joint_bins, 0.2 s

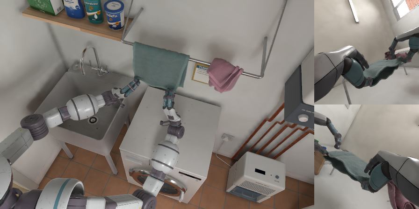R joints 26 31 20 83 3 57 13, 685 -598 1249, 85 -7 51, -46 37 81, 34, tips 21 30 154, 30 84 155, 6 84 155. L joints 81 -5 -84 51 41 69 -25, 739 -398 1257, 47 -74 48, 76 6 -65, 35, tips 22 -29 153, 30 -84 155, 6 -84 154. Torso joints 538. Camera -98 -508 2265, 56 -1 -83, 3 -100 4

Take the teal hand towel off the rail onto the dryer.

128 128 128 128 128 128 128 52 128 131 128 128 125 128 128 125 128 129 128 128 128 128 128 128 58 128 126 128 128 131 128 128 131 128 128
